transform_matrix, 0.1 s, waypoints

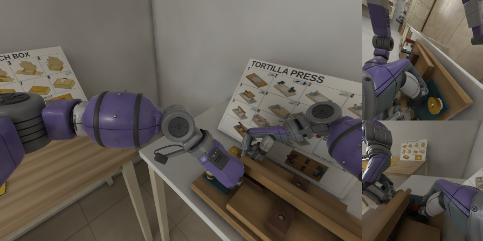R 543 -82 59, -49 34 -80, 51 86 5, 0, tips 14 40 124, 17 51 126, 7 44 69, -10 41 60. L 458 -32 57, 41 -26 -88, 53 85 0, 0, tips 17 -37 124, 18 -48 124, 6 -44 67, -11 -41 60. Base. Camera 179 22 443, 78 20 -59, 25 -97 0
right matrix: -0.707 0.511 -0.488 0.543 0.385 0.858 0.341 -0.082 0.593 0.053 -0.803 0.059; gripper: 0.000; thumb: 0.014 0.040 0.124; index: 0.017 0.051 0.126; middle: 0.007 0.044 0.069; ring: -0.010 0.041 0.060
left matrix: -0.742 0.533 0.407 0.458 0.465 0.846 -0.260 -0.032 -0.482 -0.003 -0.876 0.057; gripper: 0.000; thumb: 0.017 -0.037 0.124; index: 0.018 -0.048 0.124; middle: 0.006 -0.044 0.067; ring: -0.011 -0.041 0.060
base: 0.000 0.000 0.000

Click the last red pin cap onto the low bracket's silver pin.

right matrix: -0.695 0.506 -0.510 0.532 0.377 0.861 0.341 -0.074 0.612 0.045 -0.790 0.056; thumb: 0.016 0.054 0.119; index: 0.019 0.038 0.120; middle: 0.006 0.044 0.067
left matrix: -0.736 0.526 0.426 0.470 0.455 0.850 -0.265 -0.037 -0.501 -0.002 -0.865 0.058; thumb: 0.016 -0.047 0.120; index: 0.018 -0.042 0.121; middle: 0.006 -0.044 0.065; ring: -0.010 -0.043 0.057
